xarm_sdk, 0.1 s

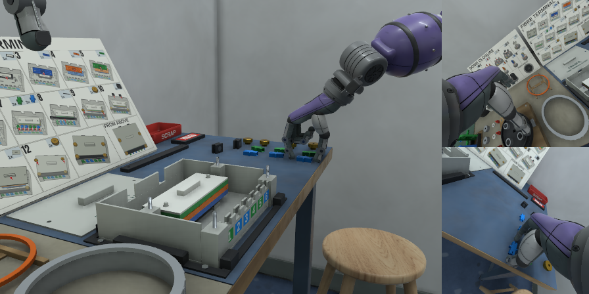R 337 -290 15, 0 0 -100, 100 -3 0, 25, tips 15 19 124, 15 74 125, 6 43 74, -10 40 66. L 411 353 255, 0 0 -100, -100 0 0, 96, tips 15 12 123, 21 -106 124, 4 -106 125, -13 -107 122. Base. Camera 153 520 245, 41 -87 -25, -90 -43 -1
right.set_servo_cartesian([336.8, -289.7, 14.9, -179.7, 0.0, 88.4])
right.set_gripper_position(222)
right.move_thumb(15.3, 18.8, 124.0)
right.move_index(15.3, 74.2, 125.4)
right.move_middle(6.3, 43.4, 74.3)
right.move_ring(-10.1, 40.2, 66.3)
left.set_servo_cartesian([411.4, 352.8, 254.9, 180.0, 0.1, -90.0])
left.set_gripper_position(850)
left.move_thumb(15.0, 12.0, 123.1)
left.move_index(21.1, -105.7, 124.2)
left.move_middle(3.9, -106.2, 125.3)
left.move_ring(-12.6, -106.9, 121.5)
base.move(0.0, 0.0, 0.0)

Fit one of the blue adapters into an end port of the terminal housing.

right.set_servo_cartesian([336.7, -289.7, 13.2, -179.6, 0.0, 88.4])
right.set_gripper_position(202)
right.move_thumb(15.3, 20.7, 124.0)
right.move_index(15.3, 71.2, 125.7)
right.move_middle(6.5, 43.5, 74.7)
right.move_ring(-10.1, 40.4, 65.6)
left.set_servo_cartesian([411.5, 352.9, 255.0, 180.0, 0.1, -90.0])
base.move(-0.2, 0.2, 0.0)
